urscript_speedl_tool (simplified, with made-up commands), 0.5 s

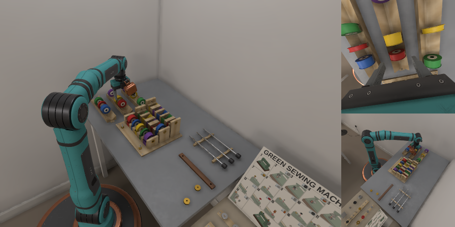R -268 710 1089, 1 100 0, 79 0 61, 72. Camera 811, 4 61 79, 100 -6 0

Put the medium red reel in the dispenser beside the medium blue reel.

speedl(in_tool([0.003, 0.000, 0.011, 0.00, 0.00, 0.00]), a=5)
rq_move(88)
